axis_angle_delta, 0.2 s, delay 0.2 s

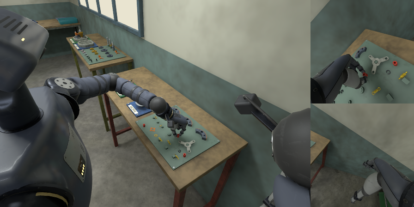R 505 -275 356, 0 0 -100, 100 0 0, 96, tips 15 -12 123, 21 106 124, 4 106 125, -13 107 122, -28 104 102. L 525 196 39, 0 0 -100, -100 -1 0, 2, tips 15 -34 124, 16 -57 126, 6 -44 69, -10 -42 60, -22 -40 55. Base. Camera 234 -338 672, 24 77 -60, 95 -30 0

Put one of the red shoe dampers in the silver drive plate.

right position: 0.0 0.0 0.0
left position: -0.1 0.5 1.8; gripper: 0.0; thumb: 0.0 -0.4 0.0; index: 0.0 0.4 -0.1; middle: 0.0 0.0 0.0; ring: 0.0 0.0 0.0; little: 0.0 0.0 0.0
base: 0.0 0.0 0.0
